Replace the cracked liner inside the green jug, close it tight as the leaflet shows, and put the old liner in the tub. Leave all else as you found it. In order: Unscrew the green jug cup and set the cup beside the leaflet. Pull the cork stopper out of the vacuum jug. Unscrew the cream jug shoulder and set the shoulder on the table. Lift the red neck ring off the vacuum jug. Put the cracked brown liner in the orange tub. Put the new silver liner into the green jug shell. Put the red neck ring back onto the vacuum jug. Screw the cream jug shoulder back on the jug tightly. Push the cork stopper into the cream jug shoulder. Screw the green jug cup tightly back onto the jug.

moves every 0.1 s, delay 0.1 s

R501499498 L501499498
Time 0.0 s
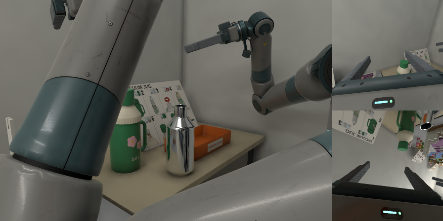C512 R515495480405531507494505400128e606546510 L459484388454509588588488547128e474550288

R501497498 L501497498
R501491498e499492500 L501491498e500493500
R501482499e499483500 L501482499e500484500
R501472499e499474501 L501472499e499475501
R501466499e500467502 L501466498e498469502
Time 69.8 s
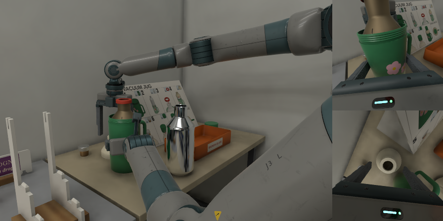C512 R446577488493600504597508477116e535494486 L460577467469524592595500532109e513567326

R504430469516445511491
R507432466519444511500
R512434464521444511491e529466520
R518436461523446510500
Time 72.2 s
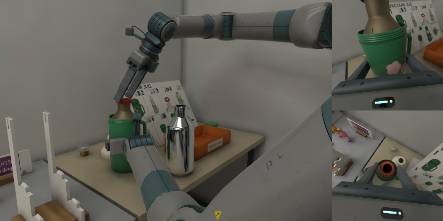C512 R461537460450585516531500595071e559471504 L460577467469524592595500532109e513567326

hold
hold
R501499499501500500460
R501499499501500500460
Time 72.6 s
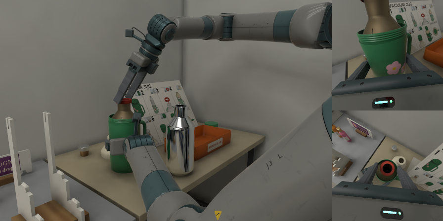C512 R461538460449585516531500595071e559472504 L460577467469524592595500532109e513567326

R501499498500500500460
R501498498500500500490
R501498498500500500490
R501499499500500500490
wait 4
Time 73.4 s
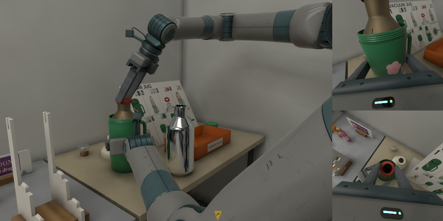C512 R461538460450585517531500595053e559472504 L460577467469524592595500532109e513567326

R500490499
R501482501500501500500
R503476511500504500500e505487501
R506477525500508500500e511488504
R511481544500514500500e519490508
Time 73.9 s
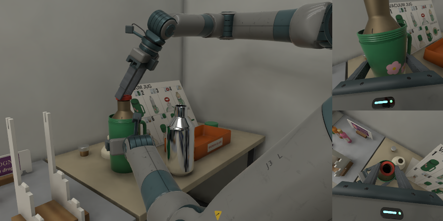C512 R461534461450585517532500595053e560470504 L460577467469524592595500532109e513567326

R516486559500520500500
R522492567501525500500
R527497570501529500500
R532502570501532500500e521505509
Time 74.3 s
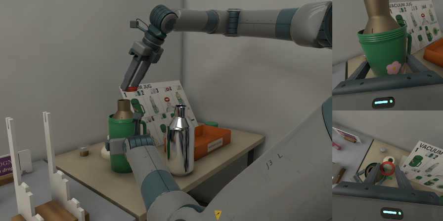C512 R465529477454585526549501587053e567468507 L460577467469524592595500532109e513567326

R536506569501534500500e520504508
R540509567501536500500
R544512564501537500500
R547515561501538500500
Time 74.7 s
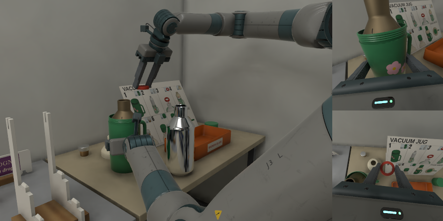C512 R475531499466585541577500564053e574469510 L460577467469524592595500532109e513567326

R550517558501539500500e516510506
R553519554500539500500e514510505
R556521551500539500500e515510505
R558523546500538499500e516511505
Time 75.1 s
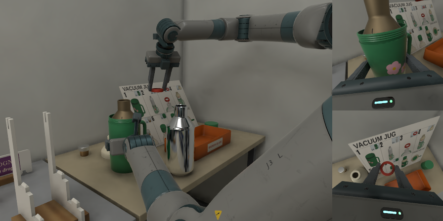C512 R490536519485585551596501527053e581472512 L460577467469524592595500532109e513567326

R560524543501537499500e517513505
R561525538501536500500e519513505
R563527535501534500500e521513505
R564529531501532500500
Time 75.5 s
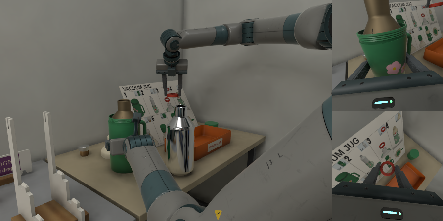C512 R508544534507585552599500486053e587476514 L460577467469524592595500532109e513567326

R565530528500529500500
R565532524500525500500
R565532521500521500500
R565533518500514500500
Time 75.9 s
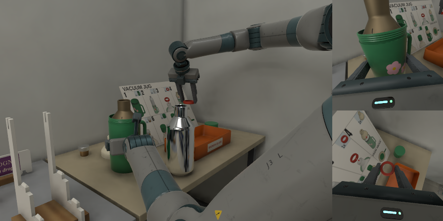C512 R529554544524585547589500454053e596480516 L460577467469524592595500532109e513567326

R564534516
R563535513
R563536510
R563536507
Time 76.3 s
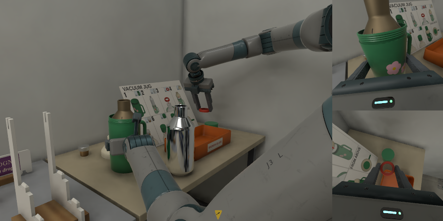C512 R549566550530585544583500444053e611485517 L460577467469524592595500532109e513567326

R563537504
R562538501
R560539499
R550535497
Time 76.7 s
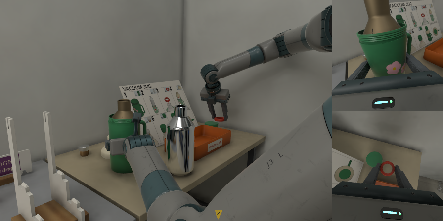C512 R568578552530585544583500444053e626487515 L460577467469524592595500532109e513567326

R538529496
R523519496
hold
hold
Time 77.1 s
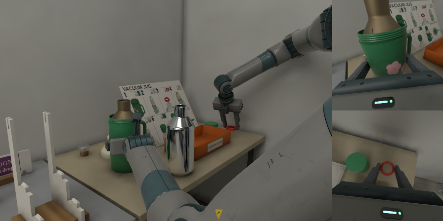C512 R582588552530585544583500444053e635487514 L460577467469524592595500532109e513567326

hold
hold
hold
R501506500
R500512500
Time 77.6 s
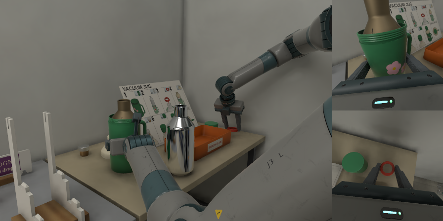C512 R583589551530585544583500444053e635487514 L460577467469524592595500532109e513567326

R500516500
R500515499
R500512499500500500500
R500510499
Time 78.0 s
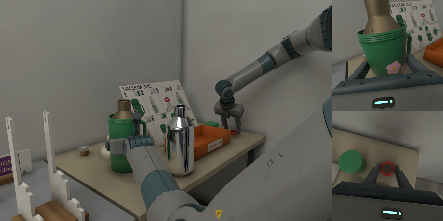C512 R583594552530585544583500444053e633488514 L460577467469524592595500532109e513567326

R501506499
hold
hold
hold
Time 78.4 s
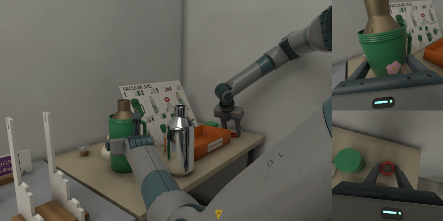C512 R583597552530585544583500444053e631489514 L460577467469524592595500532109e513567326

R500499499500500500520
hold
hold
hold
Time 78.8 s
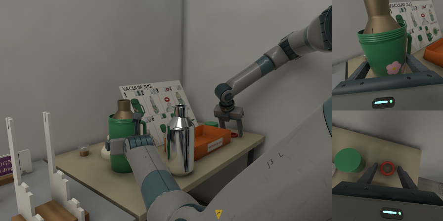C512 R583597552530585544583500444073e631489514 L460577467469524592595500532109e513567326

R500494499
R499486499
R492477496
R481471492
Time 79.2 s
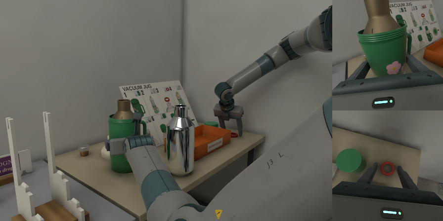C512 R583595552530585544583500444073e631489514 L460577467469524592595500532109e513567326

R467467486
R456465481e471497506
R448463476e461496507
R444463473
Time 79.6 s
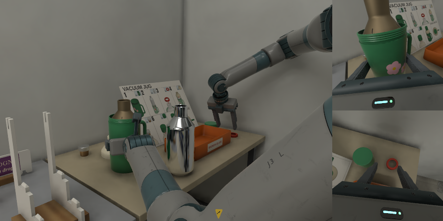C512 R572585547530585544583500444073e629488515 L460577467469524592595500532109e513567326

R444463471
R444464468
R445465466
R445465465
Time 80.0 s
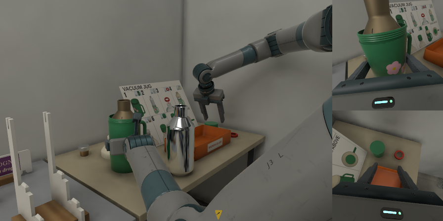C512 R554574538530585544583500444073e615486517 L460577467469524592595500532109e513567326

R446466464e444491498
R447466462e443489496
R447467461
R448467460
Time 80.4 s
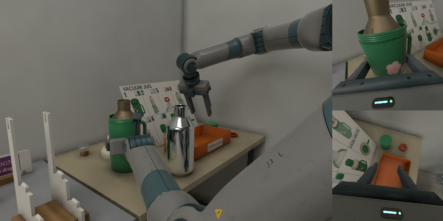C512 R537563527530585544583500444073e599484516 L460577467469524592595500532109e513567326

R448468459500496500500
R447468458500488500500
R447469457499478500500e457486488
R446469456498467501500e466484489
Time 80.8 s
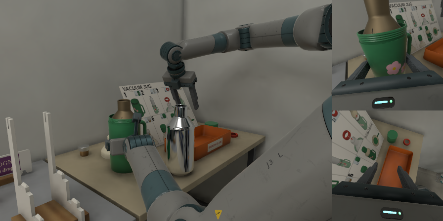C512 R520554514527585546586500449073e582481513 L460577467469524592595500532109e513567326

R445470456497458501500e473482490
R444471454497452501500e480483492
R445472452497447500500e483483492
R445473450497444500500e488485494
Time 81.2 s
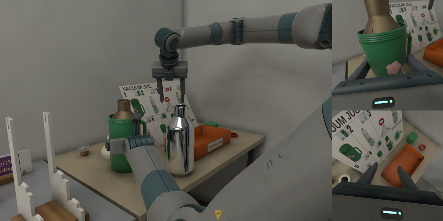C512 R503545501505586550600500492073e573475510 L460577467469524592595500532109e513567326

R446473448497443500500e491486495
R447475446497443499500e491488495
R447476444497444499503e489489494
R448478442497446498500
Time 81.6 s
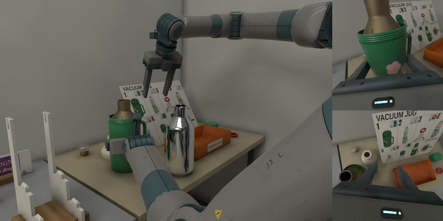C512 R485537484476588541586499551074e569470508 L460577467469524592595500532109e513567326

R449480443497450499500
R452484445498456499500
R458489452498466499500
R467494463499476499500e474498486
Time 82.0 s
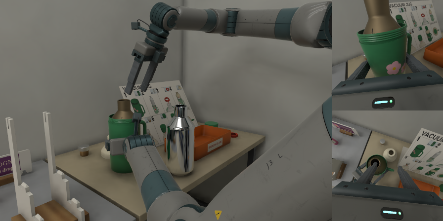C512 R469531467461590521547499588076e563467505 L460577467469524592595500532109e513567326

R477497475499485500500e482498490
R488498486
hold
hold
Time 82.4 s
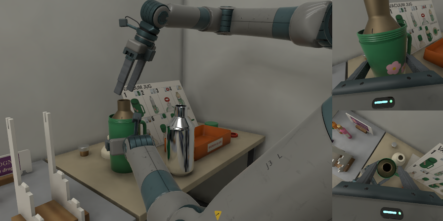C512 R462530459459590514532500595076e557467502 L460577467469524592595500532109e513567326

hold
R498508500
R495517502
R495527502501500500500
R497530501501500500486
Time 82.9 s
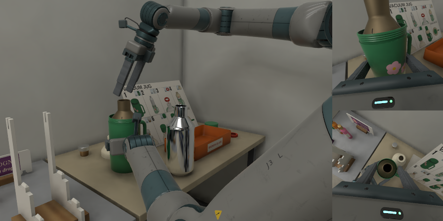C512 R461532459459590513531500595076e557468502 L460577467469524592595500532109e513567326

R499527500
R500520499
R500512499
hold
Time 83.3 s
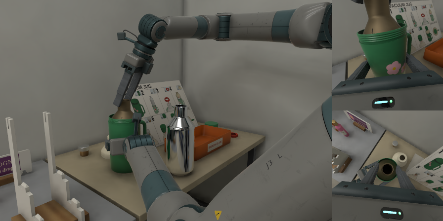C512 R460541460459590514531500595062e555472502 L460577467469524592595500532109e513567326

hold
hold
R501499499500500500460
R501499499500500500460
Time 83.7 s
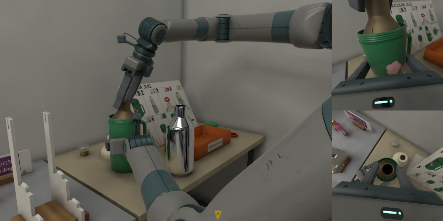C512 R460543460459590514531500595062e555473502 L460577467469524592595500532109e513567326

R501499498500500500460
R501499498500500500490
R501499498500500500490
R501499498500500500490
hold
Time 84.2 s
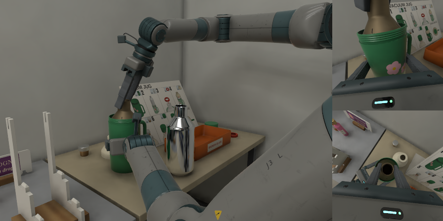C512 R460543460458590514531500595044e555473502 L460577467469524592595500532109e513567326

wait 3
R501491499
R501482499
R500471499e501485499
R500464499
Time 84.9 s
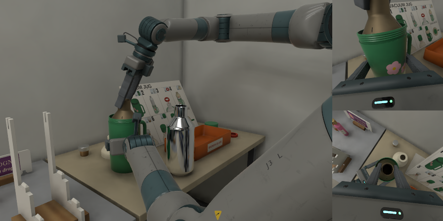C512 R460541460459590514531500595044e555473502 L460577467469524592595500532109e513567326

R500456499
R501450498
R501442499
R501436498e503469495
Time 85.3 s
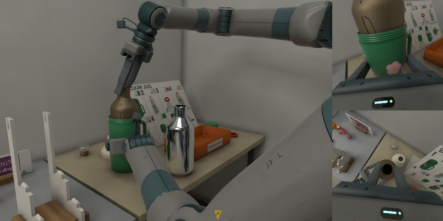C512 R460529460459590514531500595044e556467501 L460577467469524592595500532109e513567326

R501430498
R501427498
R501432499
R504441501500501501500
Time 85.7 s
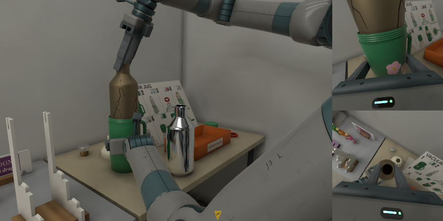C512 R460509460459590514531500595044e557456499 L460577467469524592595500532109e513567326

R514452509500502501500
R526460519501504501500e524485508
R542472530501507501500e537492516
R552483536500509501500e548499522
